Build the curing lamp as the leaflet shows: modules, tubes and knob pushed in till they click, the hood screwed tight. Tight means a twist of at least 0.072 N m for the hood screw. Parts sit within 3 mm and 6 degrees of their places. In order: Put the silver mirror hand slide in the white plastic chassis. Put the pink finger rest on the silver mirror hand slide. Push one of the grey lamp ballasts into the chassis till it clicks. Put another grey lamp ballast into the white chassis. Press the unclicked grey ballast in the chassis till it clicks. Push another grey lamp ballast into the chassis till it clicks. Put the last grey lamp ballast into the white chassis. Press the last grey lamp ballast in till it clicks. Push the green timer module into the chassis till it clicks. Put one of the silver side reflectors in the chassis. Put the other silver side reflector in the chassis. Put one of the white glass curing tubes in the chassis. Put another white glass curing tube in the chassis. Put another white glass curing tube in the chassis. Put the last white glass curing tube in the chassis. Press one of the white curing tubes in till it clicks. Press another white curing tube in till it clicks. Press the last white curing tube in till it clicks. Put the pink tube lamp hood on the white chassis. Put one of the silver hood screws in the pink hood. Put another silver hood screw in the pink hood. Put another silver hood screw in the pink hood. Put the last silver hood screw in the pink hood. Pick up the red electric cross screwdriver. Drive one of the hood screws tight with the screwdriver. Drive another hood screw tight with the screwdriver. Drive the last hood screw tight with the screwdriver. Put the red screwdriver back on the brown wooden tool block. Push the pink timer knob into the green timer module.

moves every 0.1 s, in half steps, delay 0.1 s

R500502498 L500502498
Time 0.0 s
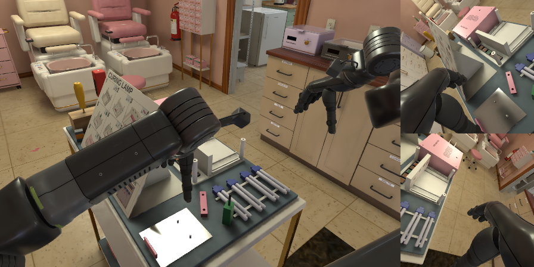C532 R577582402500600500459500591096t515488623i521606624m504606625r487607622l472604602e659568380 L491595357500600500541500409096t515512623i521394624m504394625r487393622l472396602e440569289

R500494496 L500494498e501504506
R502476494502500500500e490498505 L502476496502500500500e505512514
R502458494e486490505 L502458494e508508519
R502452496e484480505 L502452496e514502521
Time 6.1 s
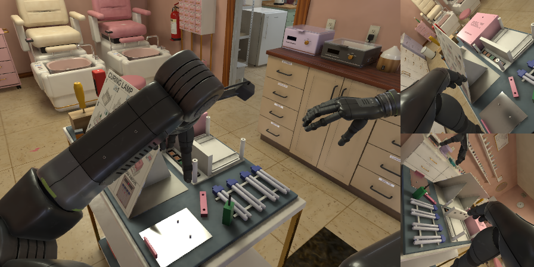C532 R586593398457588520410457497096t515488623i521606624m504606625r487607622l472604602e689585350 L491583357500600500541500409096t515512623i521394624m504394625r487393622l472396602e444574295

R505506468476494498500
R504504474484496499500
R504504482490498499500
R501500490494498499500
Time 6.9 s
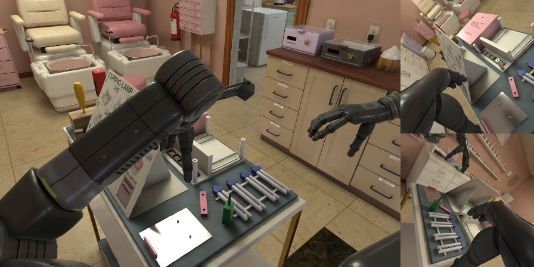C532 R588594390458591500409458501096t515488623i521606624m504606625r487607622l472604602e690584349 L491583357500600500541500409096t515512623i521394624m504394625r487393622l472396602e444573295

hold
R498502498
hold
hold
R500502496
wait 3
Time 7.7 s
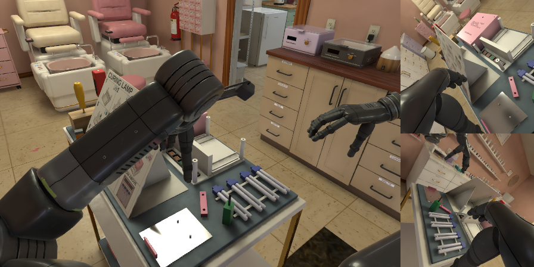C532 R588595390458591500409458501096t515488623i521606624m504606625r487607622l472604602e690584349 L491583357500600500541500409096t515512623i521394624m504394625r487393622l472396602e444573295

Li501500500r500507501l500501501
Li502500500m501500500r500533498l502518507
Lm502500500r502561474l505549500
Li502500500r502553453l507562474
Lr504528453l505541452
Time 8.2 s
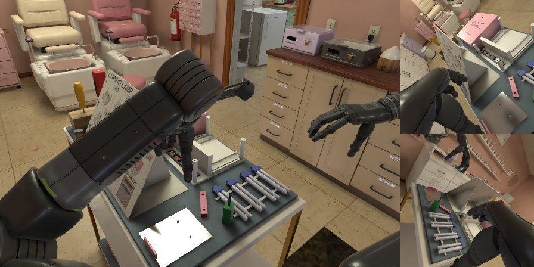C532 R588595390458591500409458501096t515488623i521606624m504606625r487607622l472604602e690584349 L491583357500600500541500409096t515512623i523395624m505394625r486433616l474420609e444573295

Lr502506474l503514463
Lr500501492l500498483
Lr500499495l500499494
L494512496502508500500t500495501i500508501m500505500e492500479
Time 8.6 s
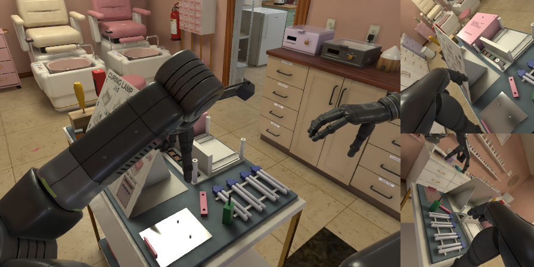C532 R588594390458591500409458501096t515488623i521606624m504606625r487607622l472604602e690584349 L491583357500600500541500409096t515512623i524395624m506394625r490461570l479461563e444573295

L485532493506528499500t500490501i500514501m500511500e477516438
R498502498e498504502 L473550490510544497500t500489501i500514500m500512500r500500499
Re498506502 L467558487512554495500t500487500i500511500m500512500
L467562487512556497500t500488500i500512500m500512500
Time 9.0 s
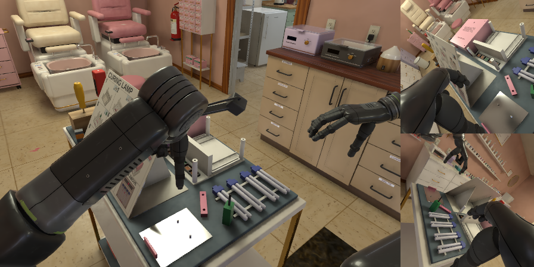C532 R588595390458591500409458501096t515488623i521606624m504606625r487607622l472604602e690584349 L489588357501600503525503403082t515503624i524409625m506404625r490460566l478461560e441577285

L467562489512558497500t500488500i500512500m500512500
L469562489512558495500t500487500i500512500m500512500
L467560489514556495500t500489500i500512500m500512500
L467560489514556495500t500490500i500505500m500512500
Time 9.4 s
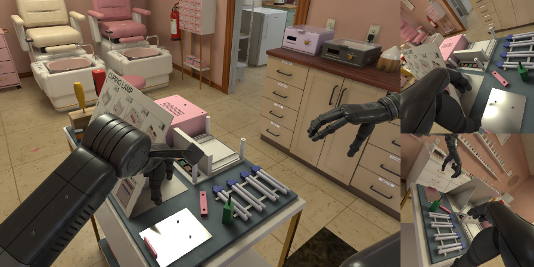C532 R588594390458591500409458501096t515488623i521606624m504606625r487607622l472604602e690584349 L482600355506599510484511402052t515487624i524423625m506419625r490460566l478461559e438584263

L465562489512556497500t500491500i500505500m500505500
L467562491512556497500t500497500i500503500m500505500
L466562493514556497500t500497500
L468560493514554497500t500498499i500502499m500502499
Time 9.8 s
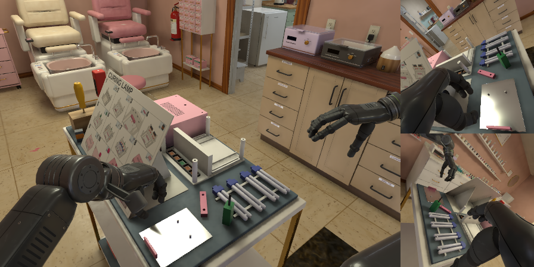C532 R588594389458591500409458501096t515488623i521606624m504606625r487607622l472604602e690585349 L476612353514598515448520417031t515477624i524431625m506430625r490460566l478461559e439587253

L473552492512550497500t501488497i499506498m500505498r500500498l501500498
L482538494508538497500t499500500i499500500m501500500r499500500l501500500
L490522497t500495499i499502500m500503500r500500499l500500499
Lt501489497i499505499m500506498r500500497l500499498
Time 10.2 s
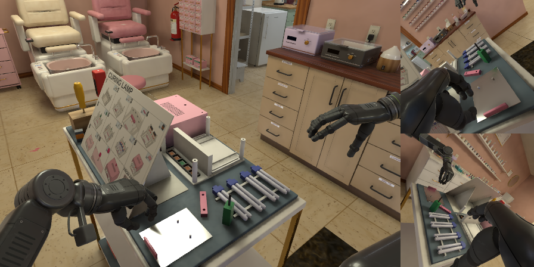C532 R588595390458591500409458501096t515488623i521606624m504606625r487607622l472604602e690584349 L470622352522596517425528441020t516470623i523436624m506434624r490460565l479461558e440593256

Lt500502501i501498501m500499501r500500501l500500501
Li501496501
Lr500500502
hold
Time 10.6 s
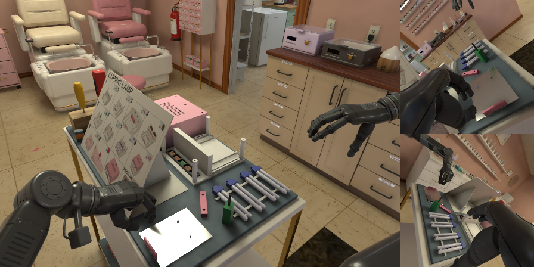C532 R588594390458591500409458501096t515488623i521606624m504606625r487607622l472604602e690584349 L470623352522596517423528442021t515470624i523434625m506434625r490460566l479461559e440593256

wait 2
L500504498
hold
L500502500
hold
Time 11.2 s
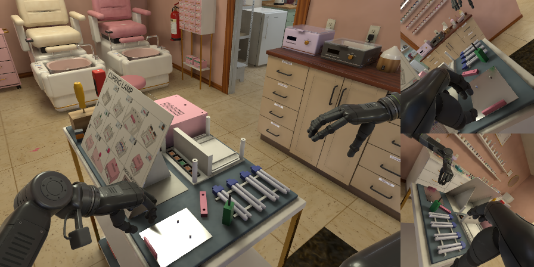C532 R588595390458591500409458501096t515488623i521606624m504606625r487607622l472604602e690584349 L470623352522596517423528442026t515473624i524433625m506433626r490460566l479461560e440593256

L502504498
L509520491
L516538481500502500500
L518552477
L518556477e502498476
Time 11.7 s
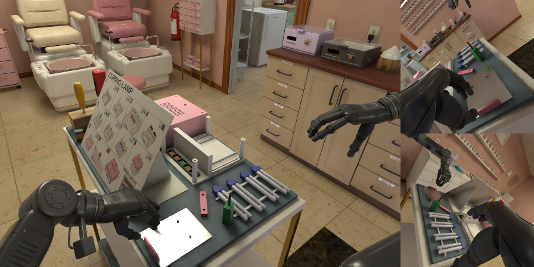C532 R588595390458591500409458501096t515488623i521606624m504606625r487607622l472604602e690584349 L472628349522596516423528443026t515473624i524433625m506433626r490460566l479461560e440594254

L511552485
L504542494
L500526500
hold
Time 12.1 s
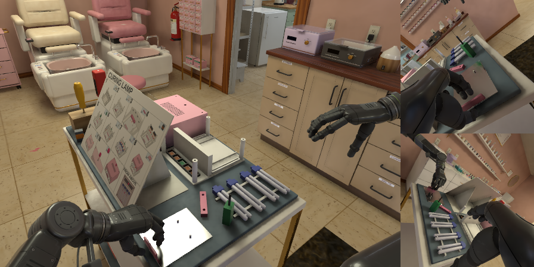C532 R588594389458591500409458501096t515488623i521606624m504606625r487607622l472604602e690584349 L474638347522596516423528443026t515473624i524433625m506433626r490460566l479461560e441595251

hold
Lt500501500
hold
Lt500496500i500505500m500506500
hold
Li500505500m500506499
Lt500495500i500505500m500506500
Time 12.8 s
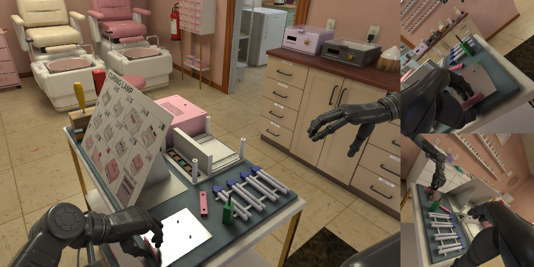C532 R588594389458591500409458501096t515488623i521606624m504606625r487607622l472604602e690584349 L474638347522596516423528443019t515472624i524437625m506438626r490460566l479461560e441595251

Lt500495500i500505500m500505500
Lt500494500i500505500m500505500
Lt500498499i500505500m500500499
Li500506500
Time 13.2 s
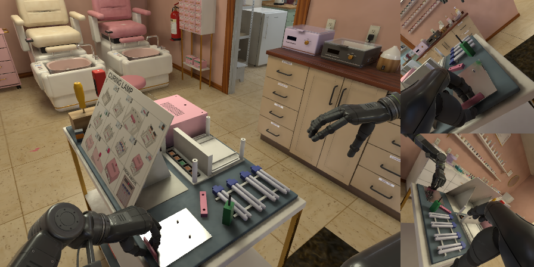C532 R588594389458591500409458501096t515488623i521606624m504606625r487607622l472604602e690584349 L474638347522596516423527443013t515471625i524442626m506443626r490460566l479461560e441595251

hold
Lt500491498i499502498m500504499
Lt501483496i498504497m499508498r500500497l500499498
Lt502475492i498507496m499511496l501500497
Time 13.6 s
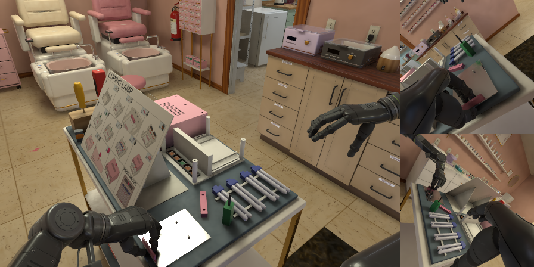C532 R588594389458591500409458501096t515488623i521606624m504606625r487607622l472604602e690584349 L474638347522596516423527443011t515471625i524447625m506443625r490460566l479461560e441595251

Lt502474491i498508497m499508496r500500497l501499497
Lr500500497l501499498
Lr500500497l501500498
Lr500500497l500500498
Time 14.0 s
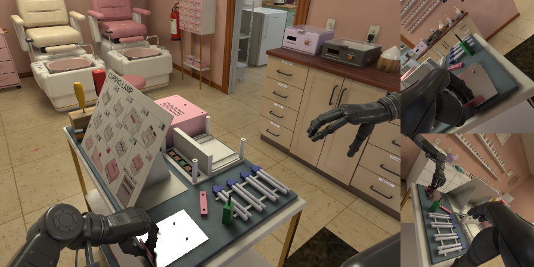C532 R587594389458591500409458501096t515488623i521606624m504606625r487607622l472604602e690584349 L473638346522596516423527442003t515467624i522450624m505449623r490460561l479460556e441595251

Lr500500497l500500498
Ll500500498
Lr500499497l500499498
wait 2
Lr499499499l500499499
L508490505502500500500
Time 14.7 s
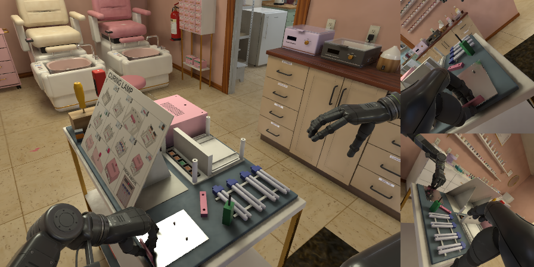C532 R587594389458591500409458501096t515488623i521606624m504606625r487607622l472604602e690584349 L473638346522596516423527442003t515467624i522450624m505449623r490459557l478459552e441595251

L512464505502498500500
L521434508502490498500r500498499
L531420509502478500500t502480492i499510495m500508496
L543412510502470500500t502481493
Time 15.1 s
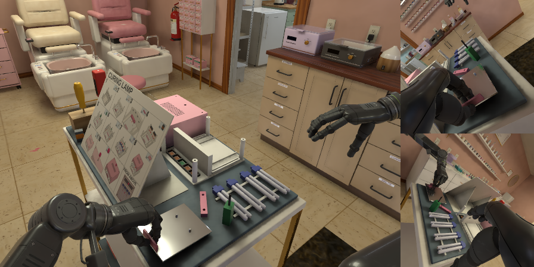C532 R588595390458591500409458501096t515488623i521606624m504606625r487607622l472604602e690584349 L476630348521596518426527439002t515464624i523447625m505447624r490457556l478458551e440593250

L551412512500466500500
L555416515500464500500
L559420517500460498500
L564438522500454498500
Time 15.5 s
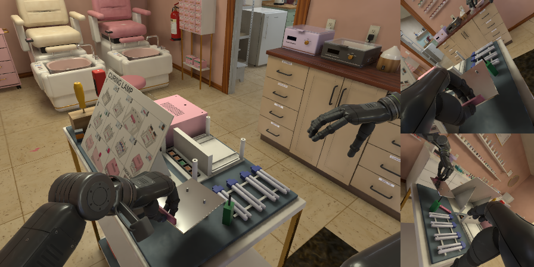C532 R588594389458591500409458501096t515488623i521606624m504606625r487607622l472604602e690584349 L487612350515596522443527423002t515465624i524449624m506447624r490457556l478458551e439587250

L572466528500448500500
L578490533500444500500
L582498533502442500500
L586500529502440500500
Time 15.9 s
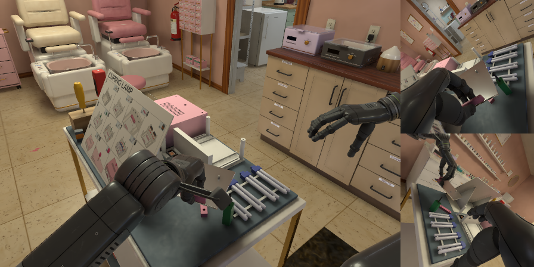C532 R588594389458591500409458501096t515488623i521606624m504606625r487607622l472604602e690584349 L501605356506596526474526407002t515465624i524449624m506447624r490457556l478458551e439590264

L586500525502440500500
L588500524502442500500e588512692
L587500521500444502500e601484681
L573500512500454502500e590450642
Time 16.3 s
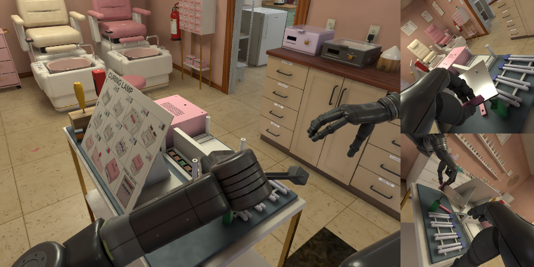C532 R588595390458591500409458501096t515488623i521606624m504606625r487607622l472604602e690585349 L519605362496596527513528405002t515465624i524449624m506447624r490457556l478458551e451597300

L548502498500468502500e555414589
L521504490500480502500e520410544
Le507444517
Lt503481493m499509495
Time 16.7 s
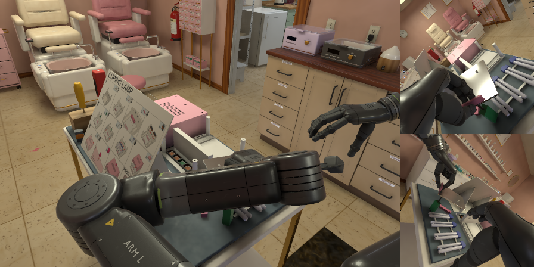C532 R588594390458591500409458501096t515488623i521606624m504606625r487607622l472604602e690584349 L528604362489596526532528410002t515465624i524449624m506447624r490457556l478458551e463583321

hold
hold
hold
B500497502
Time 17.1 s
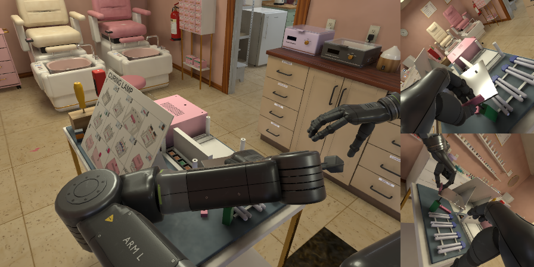C532 R588595390458591500409458501096t515488623i521606624m504606625r487607622l472604602e690585349 L528605362489596525532528410002t515465624i524449624m505447624r490457556l478458551e464581321

B499493506
B498487511
B497480516
B496474521
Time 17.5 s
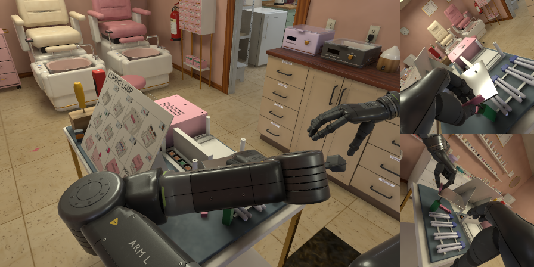C532 R588594391458591499409458499096t515488623i521606624m504606625r487607622l472604602e691584352 L529605362489596525535528410002t515465624i524449624m505447624r490457556l478458551e466581320

Lt503481493i496510496m500509495 B496470525
B495465530
B495459534
B494455537
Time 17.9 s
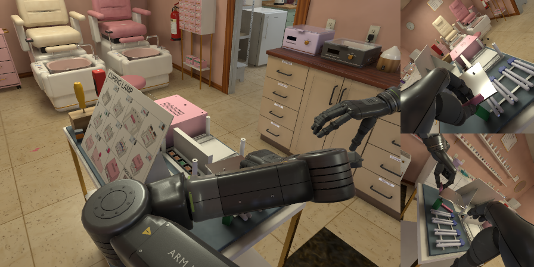C532 R593595396458591496410458492096t515488623i521606624m504606625r487607622l472604602e698584365 L536605362486596524542528413002t516465624i522448625m505448623r490457556l478458551e475581316

B494451540
B494447543
B493443547
B493442548
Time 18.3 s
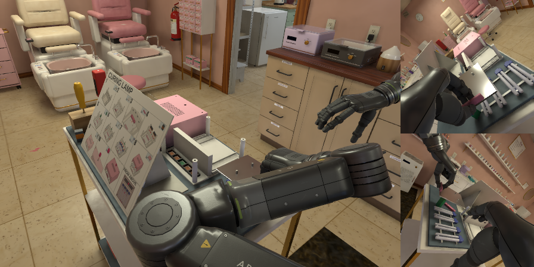C532 R599594405459591491412458480096t515488623i521606624m504606625r487607622l472604602e706584386 L547605364483596522552528419002t516465624i522448625m505448623r490457556l478458551e491581310

B493438551
B493438551
L498502500 B493436553
B493436553
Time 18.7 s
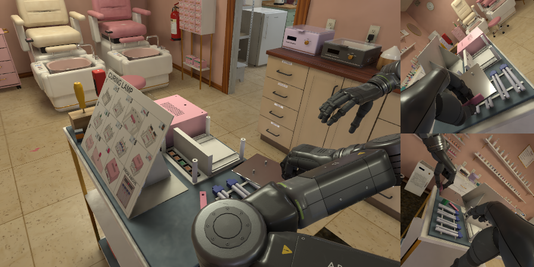C532 R605595416461591484416458467096t515488623i521606624m504606625r487607622l472604602e713584414 L559605368480596519564528428002t516465624i522448625m505448623r490457556l478458551e513581306

B493435554
B492435553
B492437552
Lt502481493i499512494 B493438551
